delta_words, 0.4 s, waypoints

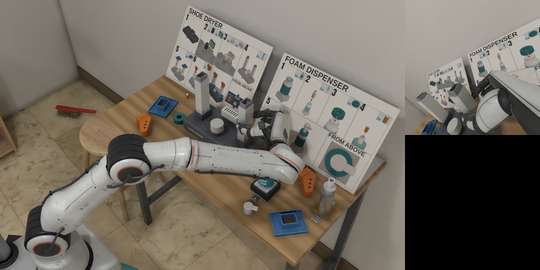R 113 1013 1030, -64 44 63, 70 -1 71, 24, tips 24 35 176, 24 97 178, 9 64 89, -14 61 79, -31 60 72. Base. Camera 1966, -2 72 69, 100 3 0

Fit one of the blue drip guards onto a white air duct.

R right 33 up 23 near 44 tipnear 2 cw 2 tipright 1 open 6t497494500i498506500m500498516r500498512l501497509 B500500500
